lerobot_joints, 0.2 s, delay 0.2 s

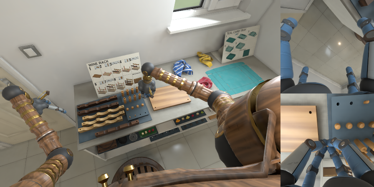R joints 58 48 -96 104 48 -95 3, 604 -229 110, -1 0 -100, 73 68 0, 1, tips 0 -10 179, 11 0 180, -1 11 180, -11 0 179. L joints 17 22 8 91 -3 -113 64, 638 480 125, 0 0 -100, 0 -100 0, 195, tips 0 110 179, 110 0 179, 0 -110 179, -110 0 179. Torso joints 549. Base. Head -18 56. Camera 105 -22 941, 53 -17 -83, -30 -95 0
{"right_j1.pos": 58.5, "right_j2.pos": 48.5, "right_j3.pos": -95.7, "right_j4.pos": 103.7, "right_j5.pos": 48.5, "right_j6.pos": -94.9, "right_j7.pos": 2.7, "right_grip.pos": 1, "right_thumb_x.pos": 0.0, "right_thumb_y.pos": -9.7, "right_thumb_z.pos": 179.5, "right_index_x.pos": 10.6, "right_index_y.pos": 0.3, "right_index_z.pos": 179.7, "right_middle_x.pos": -0.7, "right_middle_y.pos": 11.3, "right_middle_z.pos": 179.5, "right_ring_x.pos": -10.6, "right_ring_y.pos": -0.3, "right_ring_z.pos": 178.8, "left_j1.pos": 17.3, "left_j2.pos": 22.2, "left_j3.pos": 8.0, "left_j4.pos": 90.8, "left_j5.pos": -3.3, "left_j6.pos": -112.6, "left_j7.pos": 64.0, "left_grip.pos": 100, "left_thumb_x.pos": 0.0, "left_thumb_y.pos": 109.8, "left_thumb_z.pos": 178.8, "left_index_x.pos": 109.7, "left_index_y.pos": 0.0, "left_index_z.pos": 178.8, "left_middle_x.pos": 0.0, "left_middle_y.pos": -109.7, "left_middle_z.pos": 178.8, "left_ring_x.pos": -109.8, "left_ring_y.pos": 0.0, "left_ring_z.pos": 178.8, "t1.pos": 549.3, "forward.pos": 0.0, "left.pos": 0.0, "turn_left.pos": 0.0, "pan.pos": -17.6, "tilt.pos": 56.1}

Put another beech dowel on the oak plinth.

{"right_j1.pos": 54.6, "right_j2.pos": 51.4, "right_j3.pos": -91.0, "right_j4.pos": 91.0, "right_j5.pos": 51.3, "right_j6.pos": -89.6, "right_j7.pos": -5.9, "right_grip.pos": 0, "right_thumb_x.pos": 0.0, "right_thumb_y.pos": 12.9, "right_thumb_z.pos": 163.9, "right_index_x.pos": -22.5, "right_index_y.pos": -0.7, "right_index_z.pos": 155.2, "right_middle_x.pos": 1.4, "right_middle_y.pos": -21.7, "right_middle_z.pos": 155.5, "right_ring_x.pos": 19.5, "right_ring_y.pos": 0.3, "right_ring_z.pos": 156.2, "left_j1.pos": 17.3, "left_j2.pos": 22.2, "left_j3.pos": 8.0, "left_j4.pos": 90.8, "left_j5.pos": -3.2, "left_j6.pos": -112.7, "left_j7.pos": 64.0, "left_grip.pos": 100, "left_thumb_x.pos": 0.0, "left_thumb_y.pos": 109.8, "left_thumb_z.pos": 178.8, "left_index_x.pos": 109.7, "left_index_y.pos": 0.0, "left_index_z.pos": 178.9, "left_middle_x.pos": 0.0, "left_middle_y.pos": -109.7, "left_middle_z.pos": 178.8, "left_ring_x.pos": -109.8, "left_ring_y.pos": 0.0, "left_ring_z.pos": 178.8, "t1.pos": 548.9, "forward.pos": -0.1, "left.pos": 0.0, "turn_left.pos": 0.0, "pan.pos": -17.6, "tilt.pos": 56.1}
